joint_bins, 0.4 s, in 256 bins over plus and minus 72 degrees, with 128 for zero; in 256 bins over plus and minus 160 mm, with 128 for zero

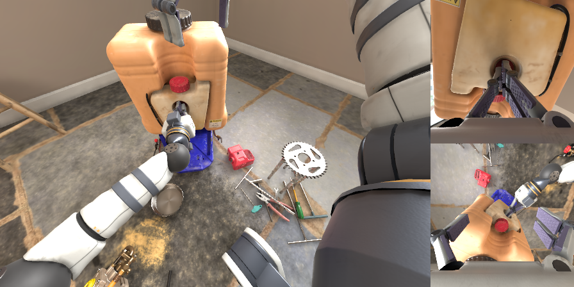R joints 170 50 89 88 -69 -114 42, 502 -285 641, 0 0 -100, 0 100 0, 120. L joints 106 -8 89 74 -21 44 -80, 597 -255 411, 76 -63 -18, 59 78 -23, 0. Torso joints 20. Camera 234 -52 746, 42 -42 -81, -71 -70 0

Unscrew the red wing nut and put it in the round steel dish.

128 128 128 128 128 128 128 255 103 123 162 127 125 116 175 0 129
